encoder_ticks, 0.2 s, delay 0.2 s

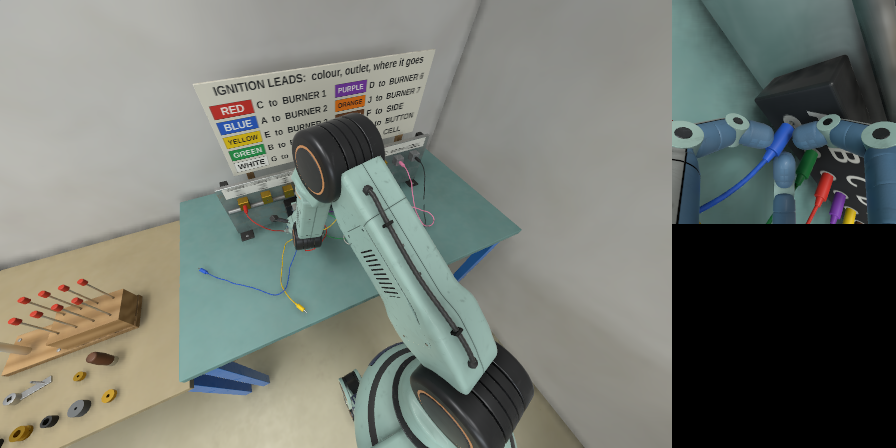R joints -15 45 114 24 -41 49, 613 105 888, 82 -5 -57, 26 -86 43, 18, tips 0 -18 132, 14 8 132, -14 8 132. Torso joints 301. Base. Camera 40 181 1547, 57 -24 -78, -38 -92 0
1877,2560,3346,2322,1577,2602,18,0,-18,132,14,8,132,-14,8,132,301,0,0,2048

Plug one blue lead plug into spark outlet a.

1879,2608,3396,2239,1371,2685,21,0,-17,132,16,9,133,-16,9,132,301,0,0,2048
